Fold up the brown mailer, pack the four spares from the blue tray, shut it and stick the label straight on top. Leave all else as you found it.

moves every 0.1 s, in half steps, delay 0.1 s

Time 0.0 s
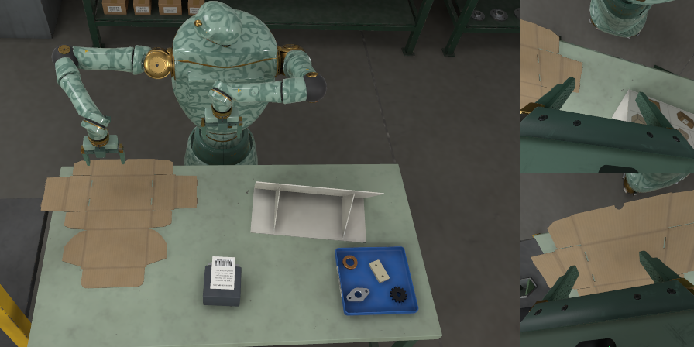C556 R392906527500600500599499513110e356839590 L494878543500600500599500513110e565812546

hold
R501494502 L501494502e499488506
R501482502e501480502 L500484503e497466515
R500468503e500466503 L500468503e493446523
R500456503e500462503 L501456504e494436528
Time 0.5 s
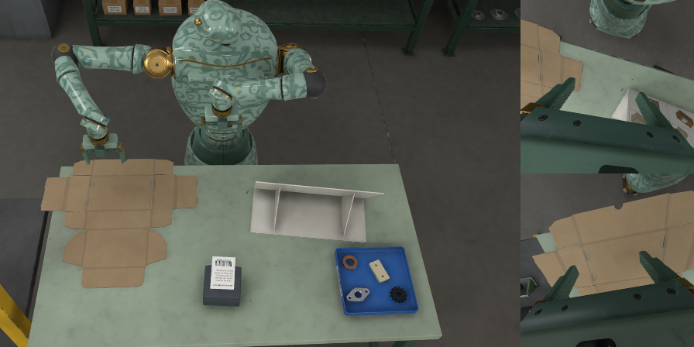C556 R392903527501600500599499512110e356837590 L494875543500600500599500513110e565808547

R500446500497500500500e498464504 L500446503497500500500e495434529
R500452500e498470504 L500452500e494444522
R500454500e498474501 L500456500500500500500e495448519
R501456502e500478500 L501458502e496450518
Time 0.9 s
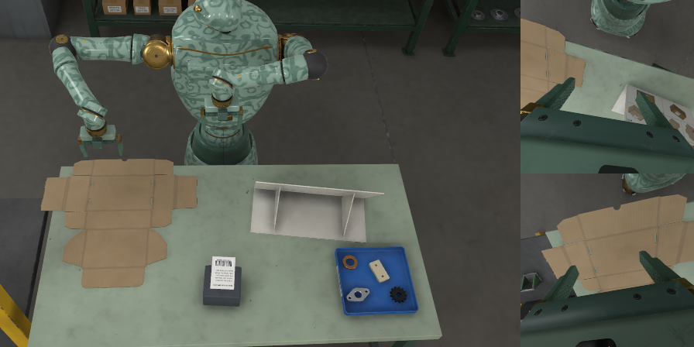C556 R391892528501600499599499512110e356829591 L494864543500600499599500513110e564794553

R500458500e500482500 L501458502e497454515
R500458500e500484500 L500456500e497454515
R500460500e500484500 L500460500e495458514
R500464500e502486499 L500464500e496460511
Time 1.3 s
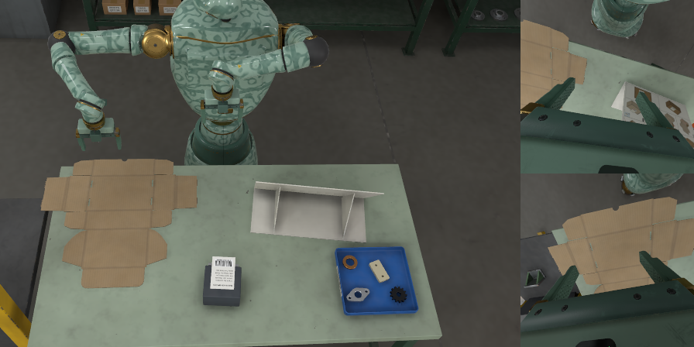C556 R392883527501600499599499512110e356825591 L494855543500600499599500512110e563784557

R501466502e502488499 L500466500e497462510
R500466500e502486499 L500468500e497464510
R501472502501500502500e502486499 L500470500e498464507
R500480500e503484498 L502478499e497470505
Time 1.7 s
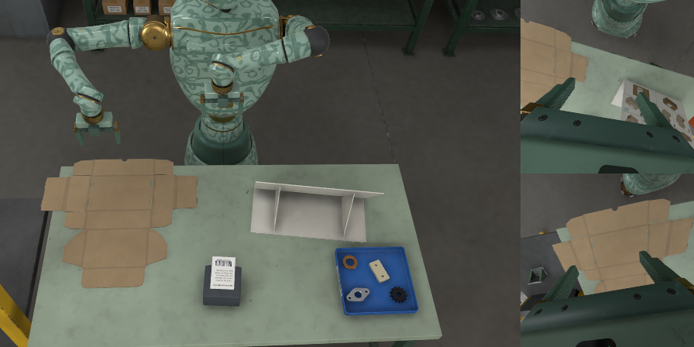C556 R392876528501600500599499512110e356822591 L494848543500600499599500512110e562776559

L502492499503500500500e497484502
Le500498500
L500498500500500500500
hold
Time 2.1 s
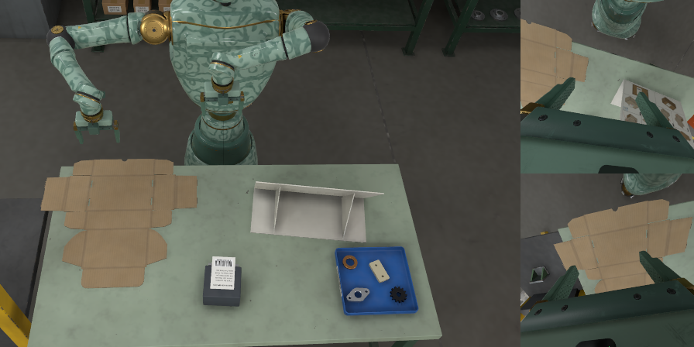C556 R392875527500600500599500512110e356820591 L494846543500600501599500513110e561772560

hold
hold
B499497500
B499493500
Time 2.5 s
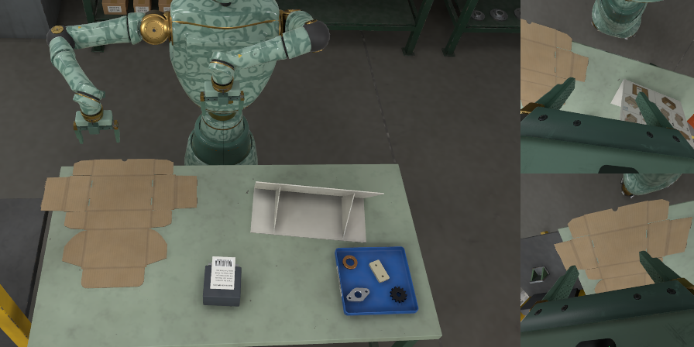C556 R392874527500600500599500512110e356820591 L494846543500600500599500512110e561772560

B498488499
B497484499
B496479499
B496475499
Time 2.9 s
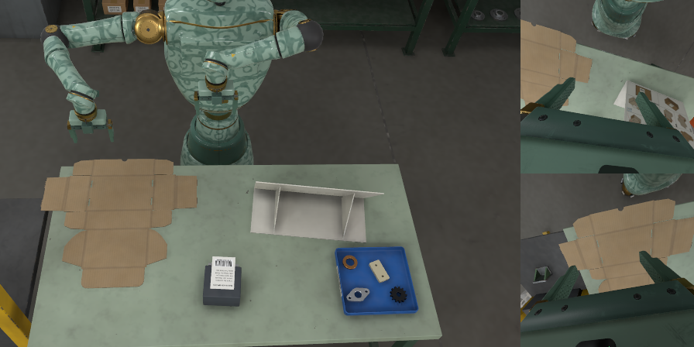C556 R385874528500600500599500512110e351820591 L488846543500600500599500512110e556772560

B495471499
B494468499
B493464499
B493461498
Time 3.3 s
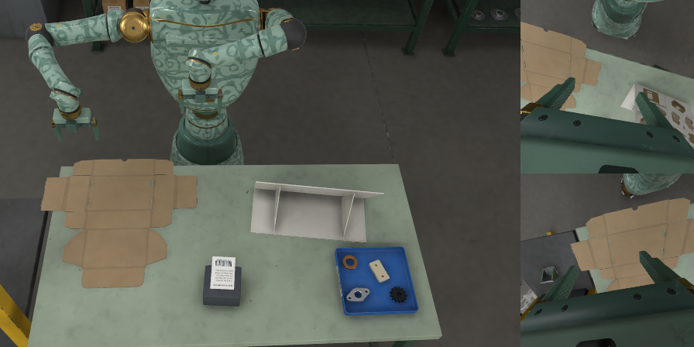C556 R372874529500600500599500512110e339820593 L475846544500600500599500512110e544772561

B493460498
L500500500 B492457498
B492455498
B492455498
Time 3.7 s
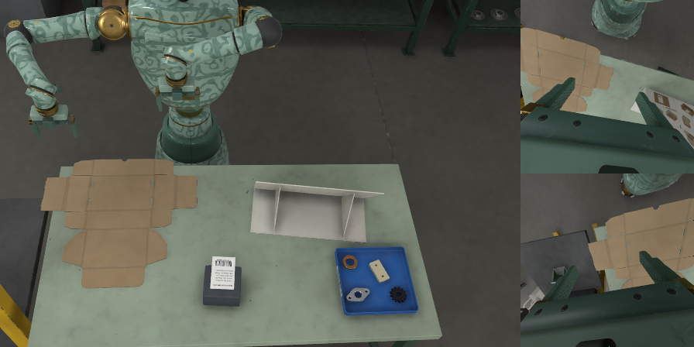C556 R353874531500600500599500511110e320820595 L456846545500600500599500511110e525772562

B492454498
B492454498
B492455498
B492456498
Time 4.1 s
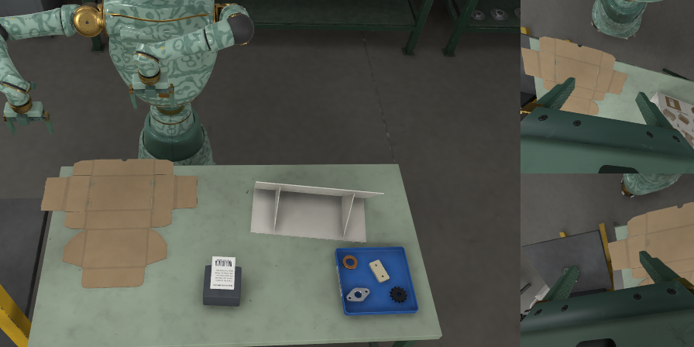C556 R332874533500600500599500511110e300820597 L435846546500600500599500511110e505772562

B492458499
B493460499
B494462498
B494465498
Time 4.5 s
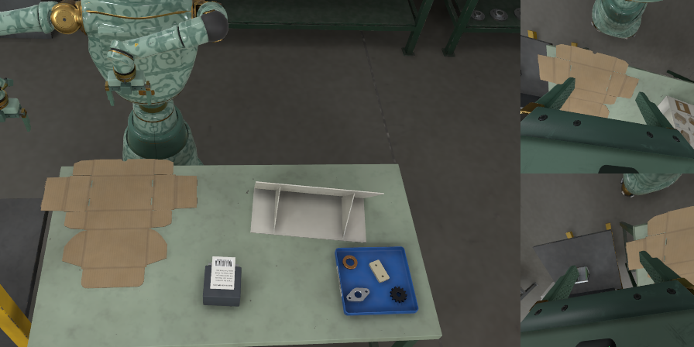C556 R313874535500600500599500510110e281820599 L416846548500600500599500510110e486772563

B494469499
B495472499
B496476499
B496480499
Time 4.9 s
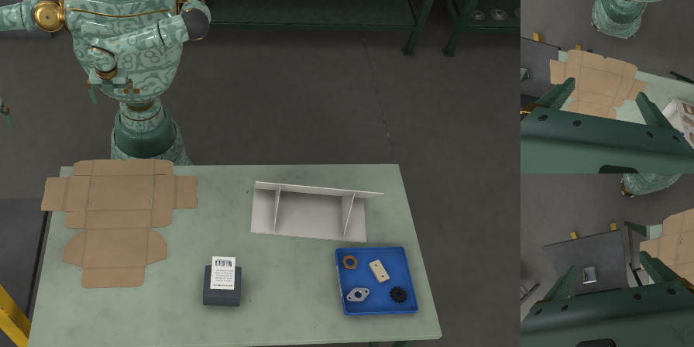C556 R299874536500600500600500510110e267820600 L402846549500600500600500510110e471772564

B497484499
B498489499
B499494500
hold
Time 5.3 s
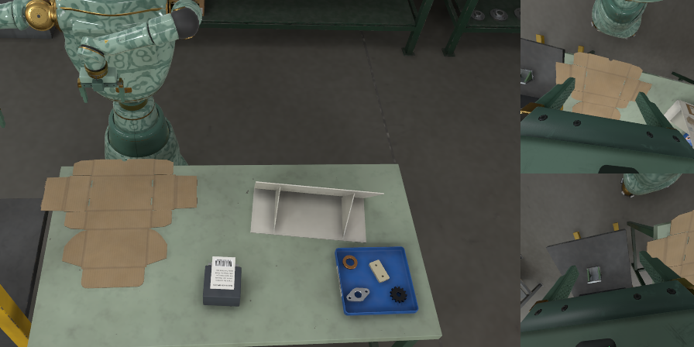C556 R292874537500600500600500509110e259820601 L395846550500600500600500510110e464772565

hold
hold
hold
R531514504492482499494 L506532498500522500500
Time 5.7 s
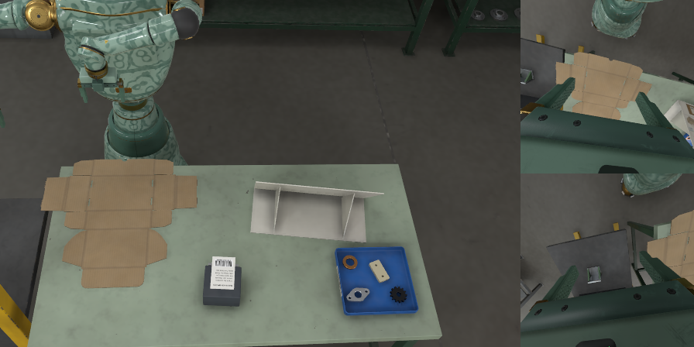C556 R293874537500600500600500510110e259820601 L396846549500600500600500510110e463772565

R568530505482464499485 L515566493499544498497
R595540507474452500500 L524586491499556498500
R607544510472446499492 L525592490499560498500
R611544512470442498500 L523596490497562500500
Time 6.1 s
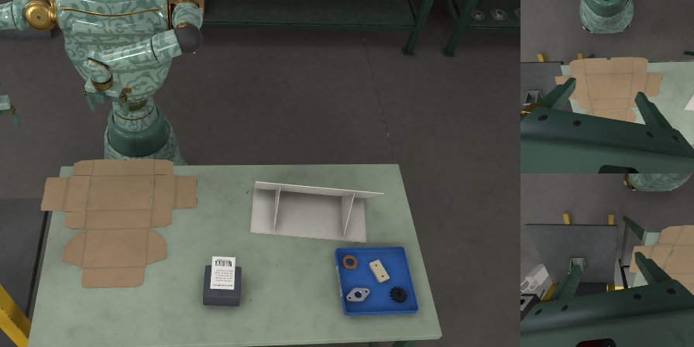C556 R308881538502599486593503536087e259821601 L399861548501600499597499477107e466782559

R613546511470440498491 L521596491497564500497
R613548505470442498500 L523594490499562498500
R615550501469442496491 L524598491499564498500
R615550504469440496500 L523596490497562500500
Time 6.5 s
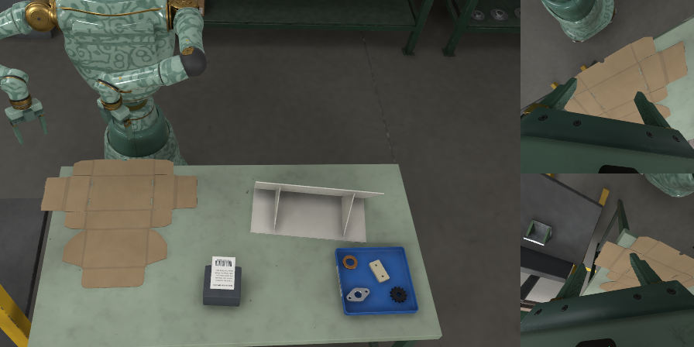C556 R332891540514594468570514570069e263837597 L404882545501600498576498435104e470800554

R617548510470440498492 L523596490497562500497
R617542520470442498500 L523594490496562498500
R617538526469442496491 L523594490496562498500
R615538527469442496500 L521588491497558500500
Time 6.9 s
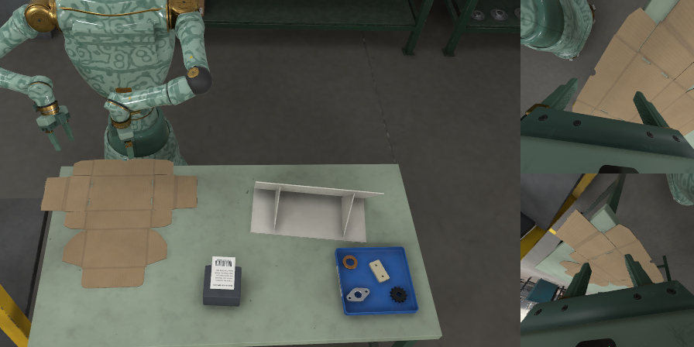C556 R357901542532585458534531589052e273857596 L409904543501600496537496407101e474819553

R613540521470442498494 L517574492497548500500
R602538517473448498500 L509542495497528500500
R585532515478458497500 L503514498
R546518510486476498500
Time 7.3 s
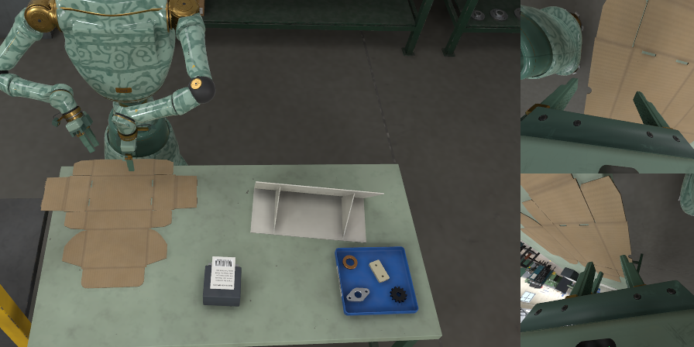C556 R380909547550575458499550587046e284870596 L412917542501600495508495400101e476832555

R517506505 L500498500
hold
hold
R513526500 L502530499
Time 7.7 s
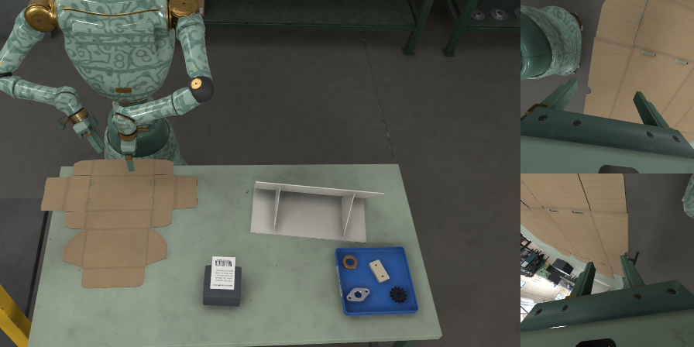C556 R384911548554573458493553584046e286873596 L412917542501600494508494401101e476832555

R523550500 L503560498
R518558501 L502564499
R510550500 L501548494
R504528502 L502526486
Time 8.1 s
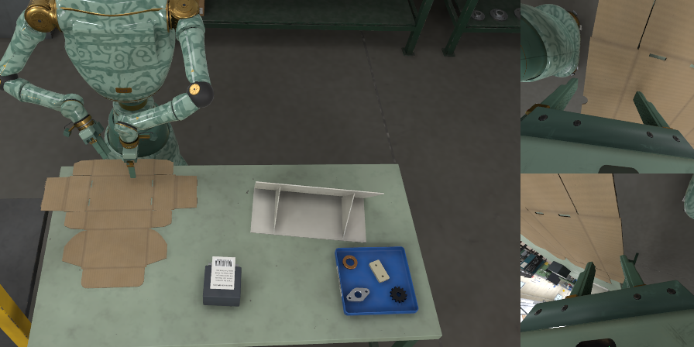C556 R388921547554573458493553584046e290876597 L413928541501600495508495400101e475838557

L503510478501500502500
L502506483504500502500
R500500500 L499510496507500502495
L498510501506500501500
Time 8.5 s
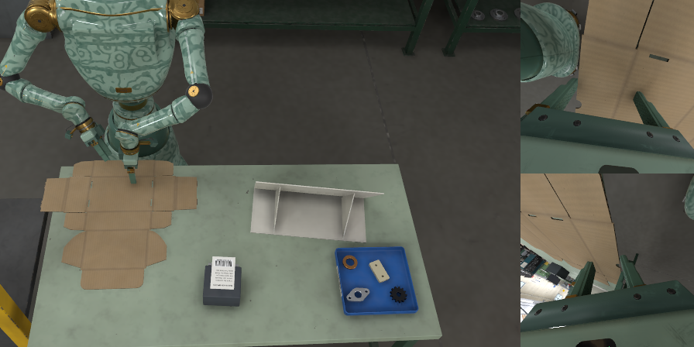C556 R388923548554573458493553584046e291877598 L413930538500600497508497400101e474841557

L501510502506500501495
L501508502510500500500
L500506500516500500500
L500504500521500501500
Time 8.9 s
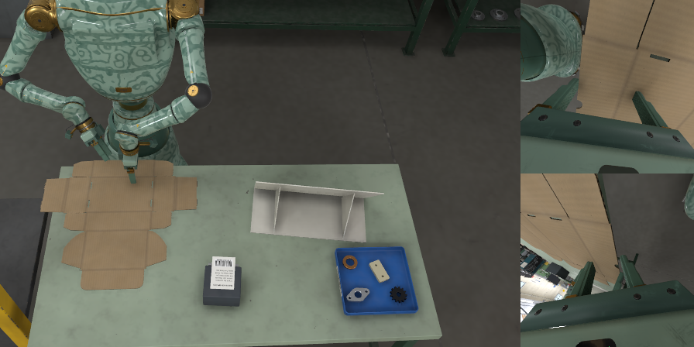C556 R388923548554573458493553584046e291877598 L413930538500600500508500400097e473841557

L500502500522500503495
L500502500522500503500
L503502500521500501495
hold
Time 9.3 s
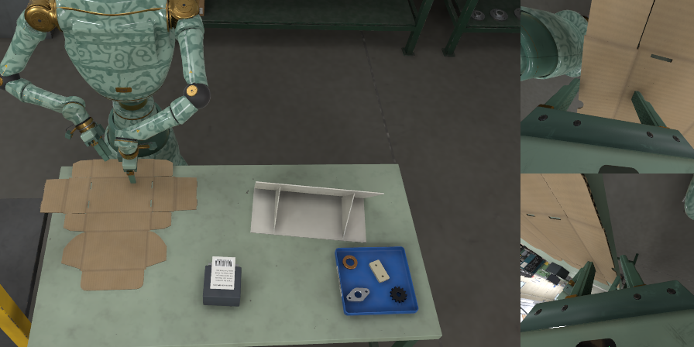C556 R388923548554573458493553584046e291877598 L413928537499599513508513401093e472841557

L501508502507500499495
hold
L501508502506500501500
hold
L501508502506500501506
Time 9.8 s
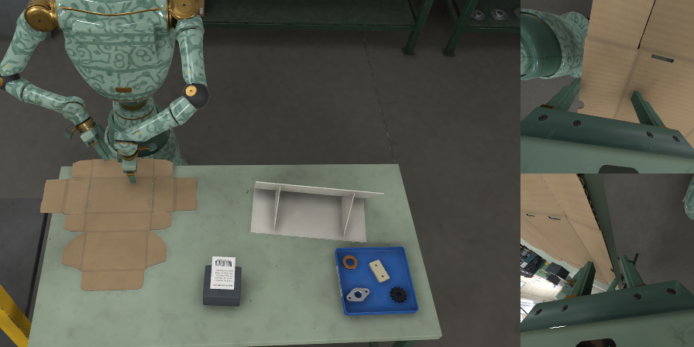C556 R388923548554573458493553584046e291877598 L413928537499599515508515402092e471841557

hold
hold
R500500497
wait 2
R499500498
